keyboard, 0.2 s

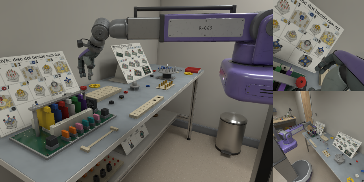R -222 209 832, -1 100 -1, -69 0 73, 42, tips 15 19 122, 23 76 123, 6 76 123, -9 32 79, -18 32 70. Base. Camera 394, 1 32 95, 100 -2 0

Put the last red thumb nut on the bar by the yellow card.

> d1 x1 B -6 -31 0.1
